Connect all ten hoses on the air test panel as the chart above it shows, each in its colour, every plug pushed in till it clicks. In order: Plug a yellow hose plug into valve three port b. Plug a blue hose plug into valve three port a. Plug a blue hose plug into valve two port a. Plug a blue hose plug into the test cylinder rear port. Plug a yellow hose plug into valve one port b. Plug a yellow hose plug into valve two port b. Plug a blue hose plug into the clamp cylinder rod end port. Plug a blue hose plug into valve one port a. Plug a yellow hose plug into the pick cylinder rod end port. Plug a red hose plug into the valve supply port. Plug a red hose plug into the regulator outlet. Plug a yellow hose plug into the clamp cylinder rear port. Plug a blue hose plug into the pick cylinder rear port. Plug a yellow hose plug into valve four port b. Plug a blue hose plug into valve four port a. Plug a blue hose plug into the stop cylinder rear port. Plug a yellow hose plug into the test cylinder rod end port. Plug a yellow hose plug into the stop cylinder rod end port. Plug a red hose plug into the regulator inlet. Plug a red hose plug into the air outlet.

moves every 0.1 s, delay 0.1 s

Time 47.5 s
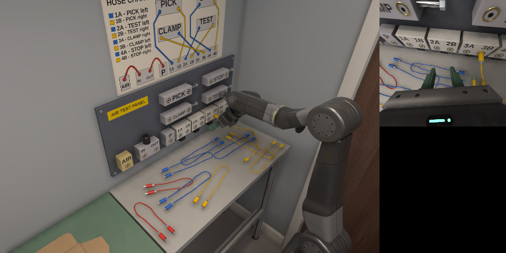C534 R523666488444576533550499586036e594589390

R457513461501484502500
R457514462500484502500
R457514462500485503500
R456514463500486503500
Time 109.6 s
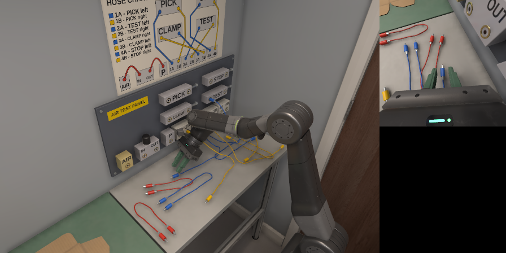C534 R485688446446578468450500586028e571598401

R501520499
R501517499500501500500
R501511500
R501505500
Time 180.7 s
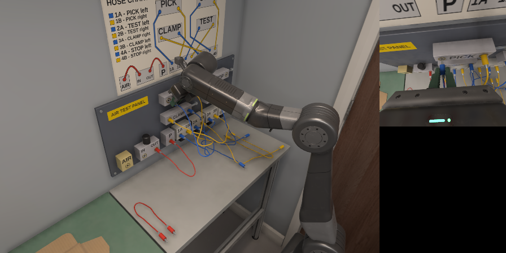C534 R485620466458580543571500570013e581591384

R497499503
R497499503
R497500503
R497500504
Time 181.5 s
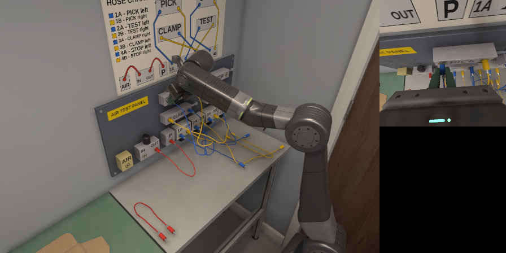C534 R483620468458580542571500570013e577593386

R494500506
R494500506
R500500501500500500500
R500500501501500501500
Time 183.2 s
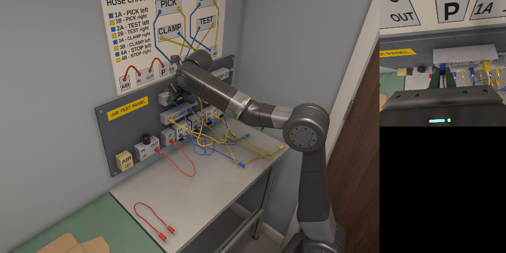C534 R482620469458581542571500571013e576593387

R501499500500500500516
hold
hold
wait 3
R502498498
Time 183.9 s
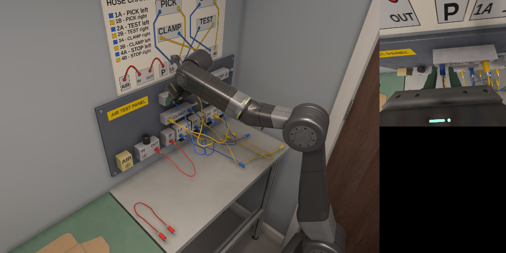C534 R482620469458581542571500570029e576593387

R505495495501500501500
R511490489
R520482481
R530477474500499501500
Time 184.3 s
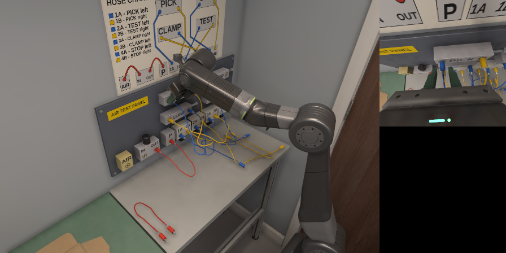C534 R485617465458580543571500570029e579592385

R541476470500498501500
R549480469500496500500
R553488473500495500500
R555498480500495500500
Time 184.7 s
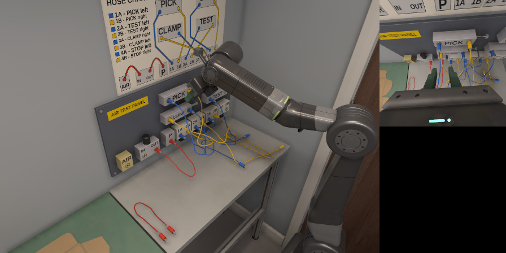C534 R504608453455579541568500574029e597587375

R556511491500494499500
R554522502500493499500
R550530512500493500500
R546535518500493500500
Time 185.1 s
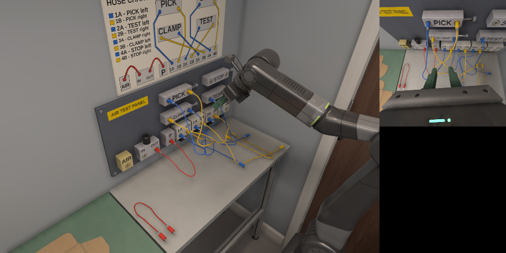C534 R525613450452579538561500579029e616586363

R542538522500493500500
R539540524500493500500
R538541526500492499500
R537541527500492499500
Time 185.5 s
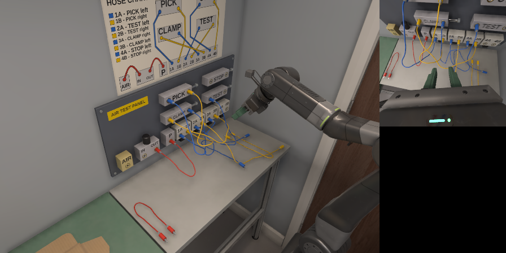C534 R546632460446578531551501586029e617587357

R536541528500493500500
R534542529500493500500
R531542531501493499500
R526543534501493499500
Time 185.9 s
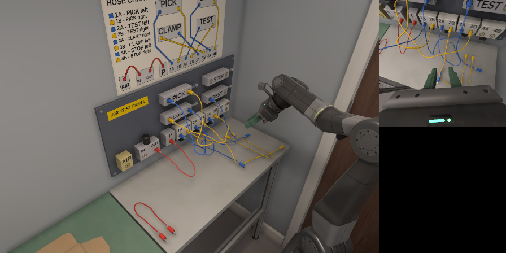C534 R562650473443578524540501592029e610586366

R517542539500493500500
R506539543500494500500
R490533545501494500500
R476527544501495500500
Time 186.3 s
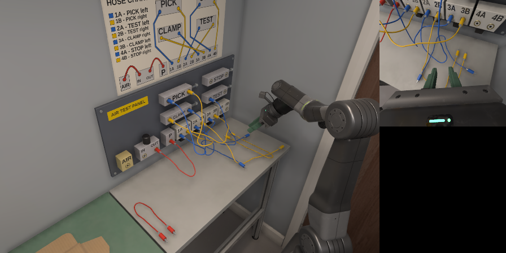C534 R568666488440578519532501595029e606588389

R465523543500497500500
R462521538500498500500
R468523529
R477524520501500500500
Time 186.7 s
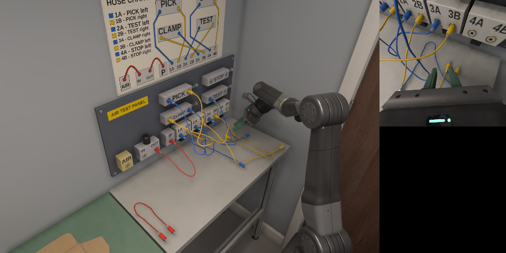C534 R555678507439578515525501597029e599596412

R488520510
R496514501
R500506498
hold
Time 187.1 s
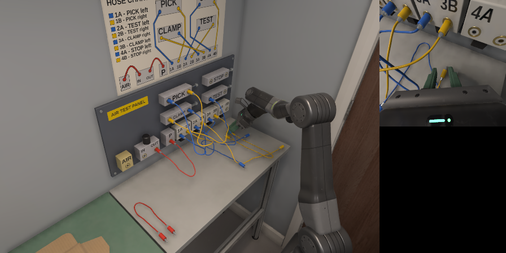C534 R549688513439578515525500597029e595600420

hold
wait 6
R499498498
hold
hold
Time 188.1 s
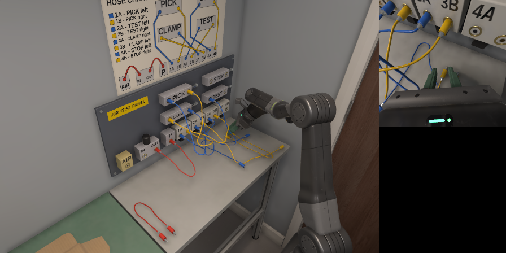C534 R549688513439578516525500597029e595600420

hold
R501503498
R501509498500500499500
R500516499
R500520499
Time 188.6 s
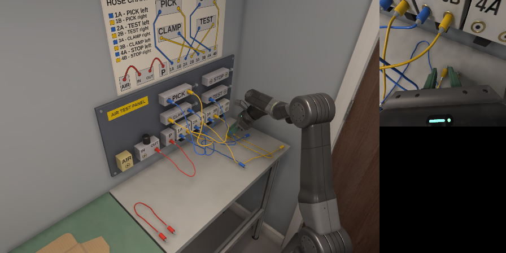C534 R549691513440579516525500597029e594601420

R500517499
R500511498
R500505499
hold
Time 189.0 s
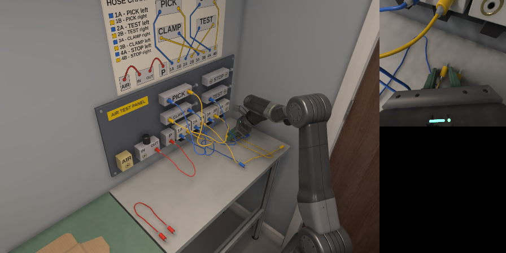C534 R549697513440578516525500597029e594603423

R500500499
R500500499500500500472
hold
hold
hold
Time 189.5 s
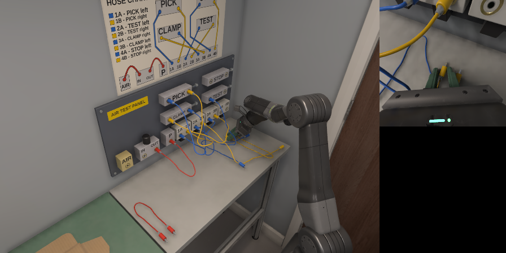C534 R549697513440578516525500597014e594603423

hold
hold
hold
hold
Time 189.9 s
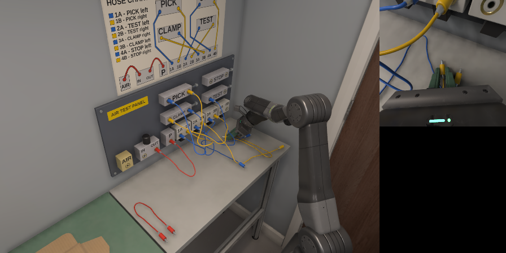C534 R549697513440578516525500597012e594603423

R500493499
R501483499500501499500
R504467500500506500500
R509455502500512500500
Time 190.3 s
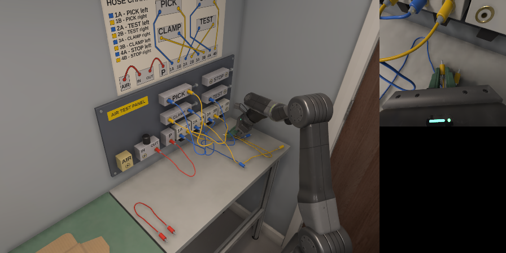C534 R549693513441579517527500596012e594602422

R522453507501519500500
R532458512501523500500
R530467518500521500500
R519477523500517500500
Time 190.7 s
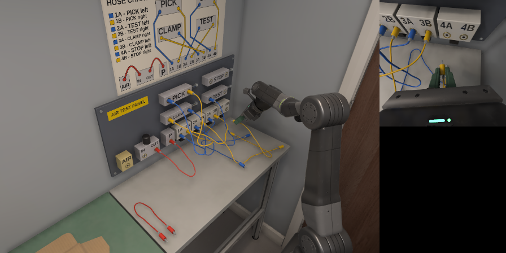C534 R558675516446578531550500586012e598595411

R500489528501515500500
R484498529501513500500
R481502523501508500500
R486502514
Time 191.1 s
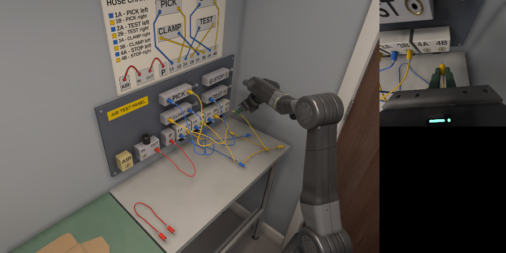C534 R559670528455579543569500572012e596597414

R493500506
R498499500500500500500
R500499498
hold
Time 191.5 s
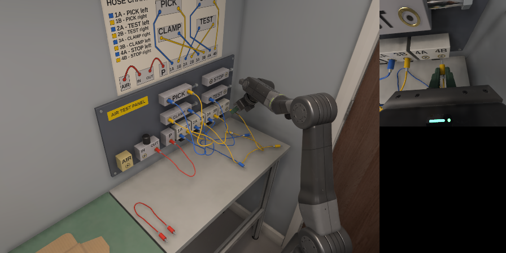C534 R556670532456578544571500570012e594599417

hold
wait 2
R499499499
R498499500
R498499501499500499500
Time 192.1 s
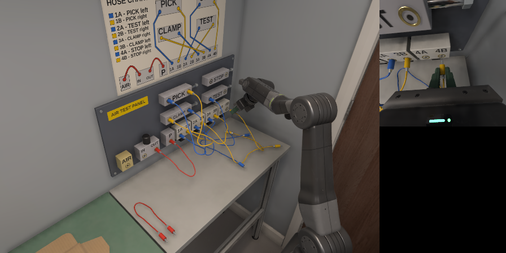C534 R555671532456578544571500570012e594599417

R498499501
R497498502
R497498502
R497499502
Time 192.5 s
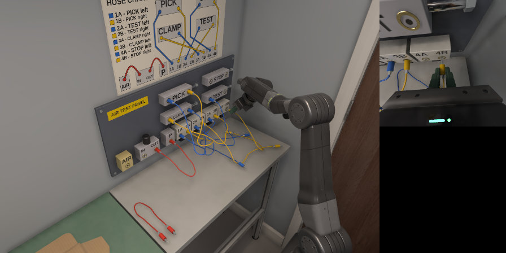C534 R554671533457579543571500570012e593600418

R497499502
R497499502
R497499502
R496499502
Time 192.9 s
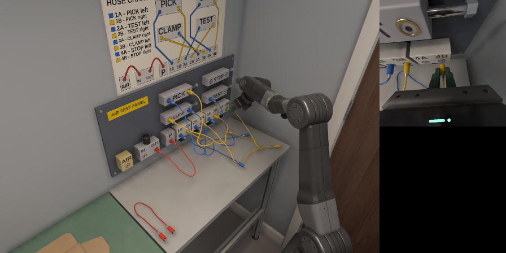C534 R553670535457579543571500570012e592601420

R495499503
R495499503
R495499503
R494499504
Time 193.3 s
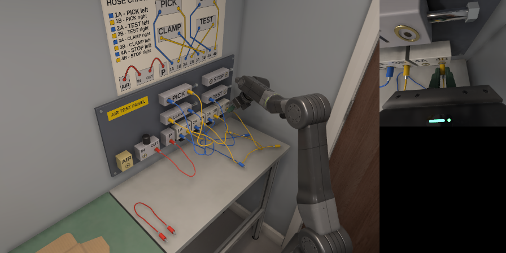C534 R552670536457580543571500570012e591602421

R493499505
R493499506
R493499505
R499500499500500500500
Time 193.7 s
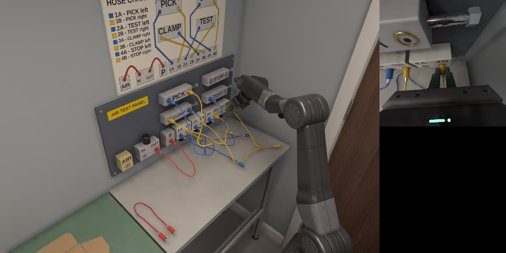C534 R551670537458580542571500571012e590603422

R499500499501500501500
hold
hold
hold
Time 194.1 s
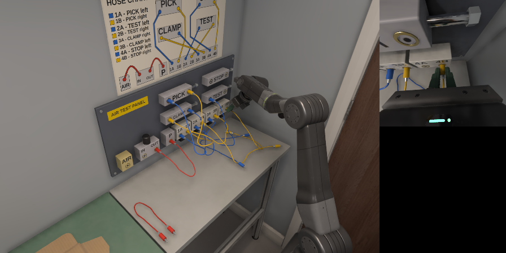C534 R551670537457580543571500570012e591602422

hold
R500499499
hold
hold
hold
R500499499500500500516
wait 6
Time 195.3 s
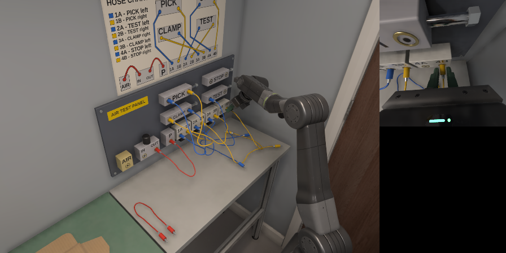C534 R551670537457580542571501571018e591602422

hold
hold
R502496496501500500500
R506492492501501500500
R513485485501506500500
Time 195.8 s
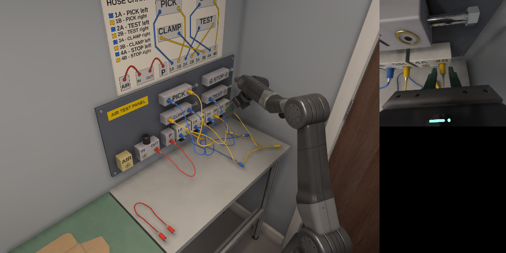C534 R552670536457580543571500570028e591602421

R520478477500513500500
R523478470500520501500
R523484466501525500500
R520493465501526500500
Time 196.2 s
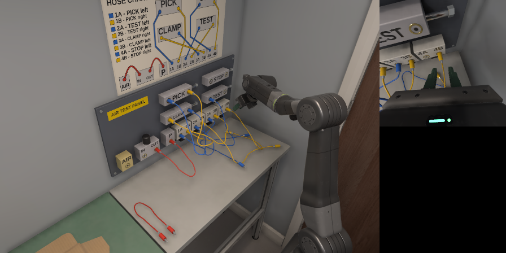C534 R561662525468579552585500552028e595595408

R515499467500526500500
R510506472500524500500
R506511476500523500500
R503517480500523500500
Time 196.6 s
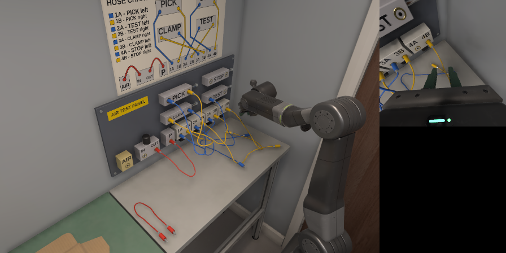C534 R566663512489579561599500517028e597590393

R500522484500523500500
R496527489500524500500
R493531492501525500500
R492533496501525500500
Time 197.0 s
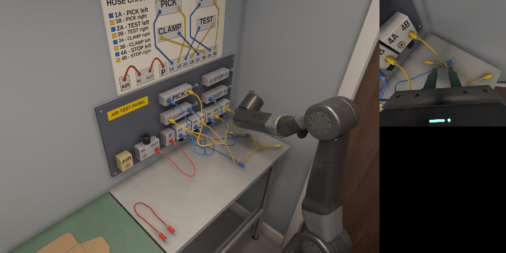C534 R566671506509579561599500486028e594590393

R494532499500524500500
R502526508500521500500
R512518517500518500500
R515512518500513500500
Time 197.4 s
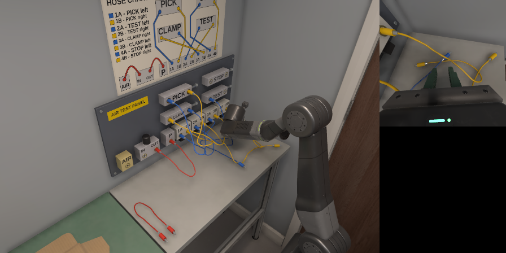C534 R565686508532578553586500449028e583595404

R511507514500507500500
R507503507501503500500
R503501502
R501499499500500500500
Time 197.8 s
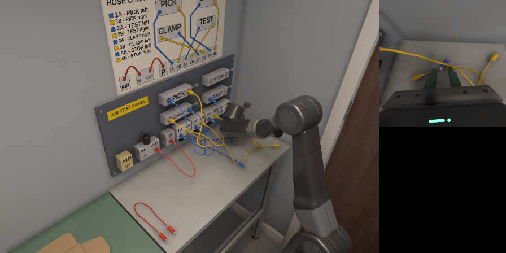C534 R569689513537578550580500441028e581599411

R500499499
hold
hold
hold
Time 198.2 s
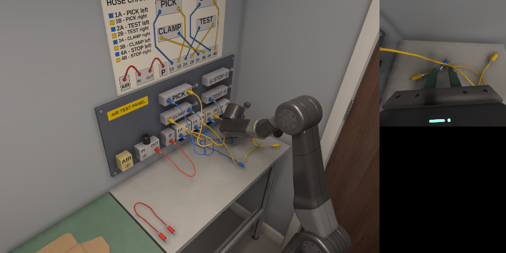C534 R569689513537578550580500441028e581599411

R502501501500501500507
R504504503
R506508505500501501500
R509511507500502501500
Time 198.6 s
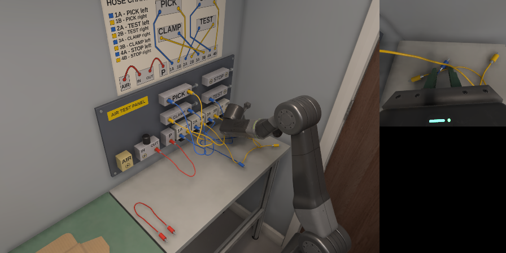C534 R570690515538578549580500440035e581600413

R510513508
R508513508
R507509505
R505506503
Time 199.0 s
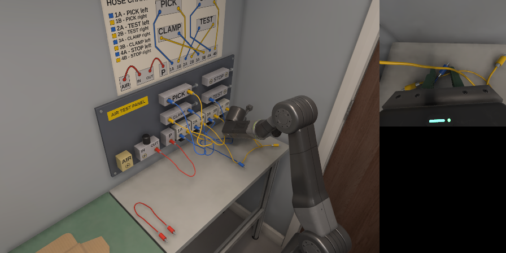C534 R574696518538579549579500438035e580602417

hold
hold
R501503500500500500465
hold
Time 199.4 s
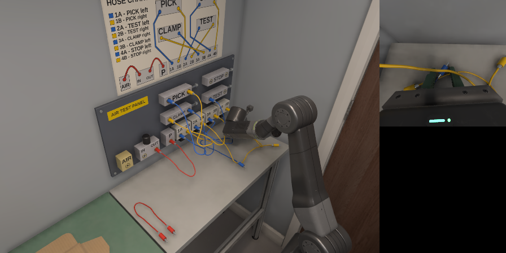C534 R574697519538579549579500438035e581603418

hold
hold
hold
hold
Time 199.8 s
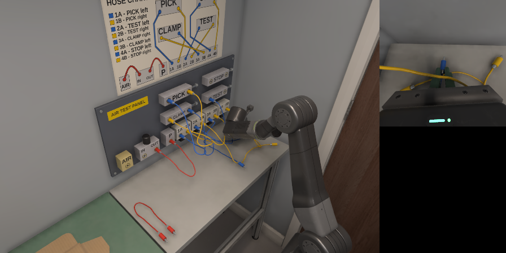C534 R575696519539578549579500438010e581603418

hold
hold
hold
hold
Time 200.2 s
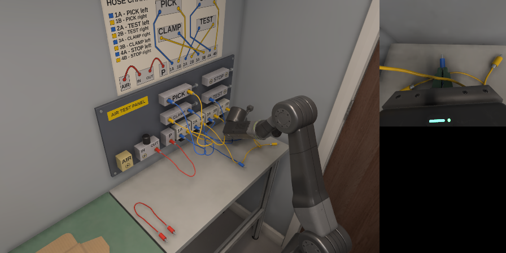C534 R575696519539578549579500438002e581603418

R500500500500500500500
hold
R500500499
hold
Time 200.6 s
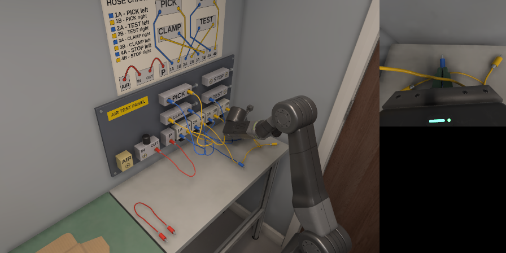C534 R575696519539578549579500438002e581603418

R500499499500500500500
hold
hold
R500500499
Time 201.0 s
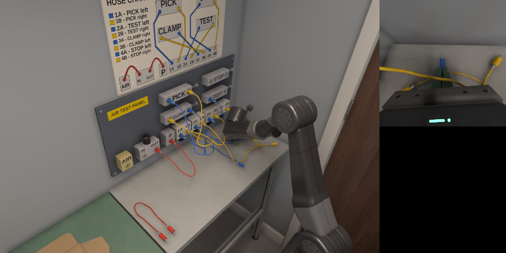C534 R575696519539578549579500438002e581603418

hold
R500500499500500500533
hold
hold
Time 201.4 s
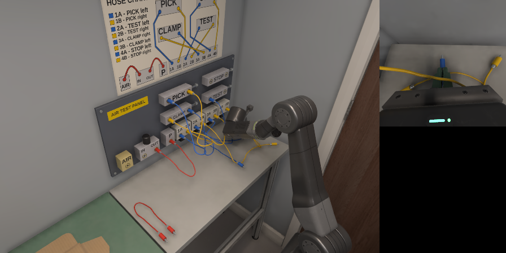C534 R575696519539578549579500438002e581603418

hold
hold
hold
R499498498
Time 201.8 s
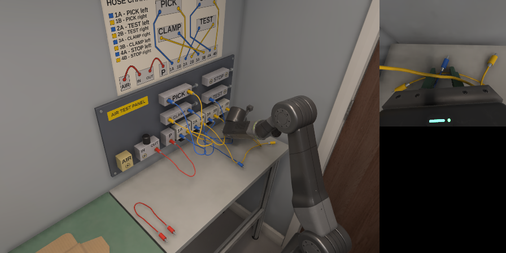C534 R575696519539578549579499438035e580603418

R497497496500499501500
R494493494
R492488492499500501500
R493488491
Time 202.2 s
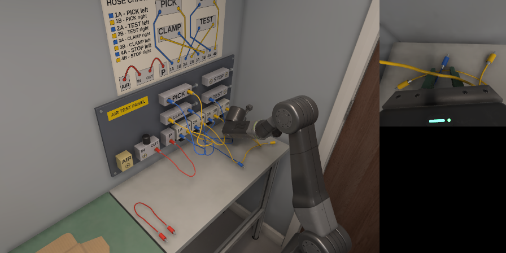C534 R573694517538579549579500439035e581602416

R495490493
R497494496
hold
hold
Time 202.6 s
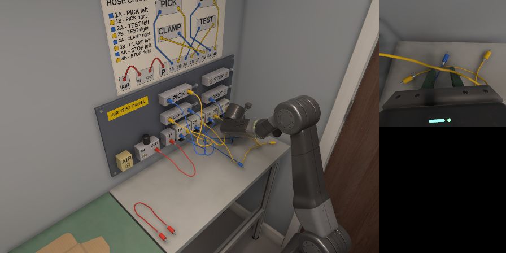C534 R571691515538579548579500439035e581600414

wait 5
R503499501501501500497
R506500504501503500500
R510503508500508500500
R513506510500511500500
